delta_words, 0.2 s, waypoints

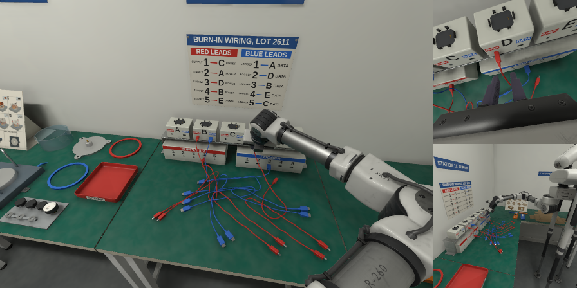R 161 488 591, 10 83 54, 98 1 -19, 23. Base. Head 7 39. Camera 658, 0 63 78, 100 0 0

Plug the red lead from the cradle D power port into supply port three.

R right 35 down 14 near 27 cw 12 B500500500
